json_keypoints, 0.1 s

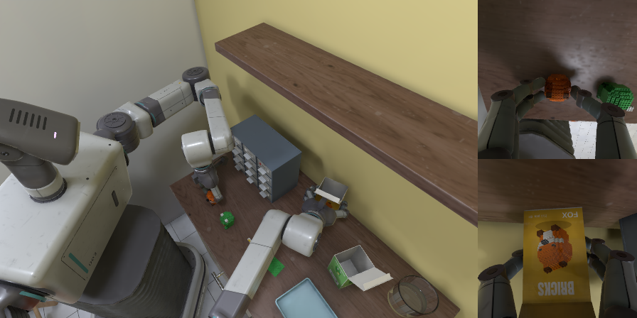R 759 225 53, 37 78 -50, -90 43 0, 68, tips 0 -45 146, 12 40 147, -12 40 147. L 388 205 41, 0 0 -100, 72 -70 0, 36, tips 0 27 145, 12 -26 146, -12 -26 147. Camera 621 -216 761, -18 62 -77, 98 17 -10
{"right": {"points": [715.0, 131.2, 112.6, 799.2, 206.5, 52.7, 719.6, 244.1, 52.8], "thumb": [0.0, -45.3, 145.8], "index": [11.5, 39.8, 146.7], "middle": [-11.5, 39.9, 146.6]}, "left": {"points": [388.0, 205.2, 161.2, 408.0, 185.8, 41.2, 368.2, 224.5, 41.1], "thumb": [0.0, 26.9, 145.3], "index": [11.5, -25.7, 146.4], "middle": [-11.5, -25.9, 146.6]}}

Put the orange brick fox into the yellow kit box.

{"right": {"points": [713.0, 129.5, 114.7, 790.0, 208.2, 54.8, 724.7, 239.0, 54.9], "thumb": [0.0, -36.1, 144.8], "index": [11.5, 32.8, 145.7], "middle": [-11.5, 31.9, 145.6]}, "left": {"points": [388.3, 205.1, 164.6, 403.0, 190.9, 44.6, 373.6, 219.0, 44.6], "thumb": [0.0, 18.1, 143.0], "index": [11.5, -19.2, 144.9], "middle": [-11.5, -17.9, 144.6]}}
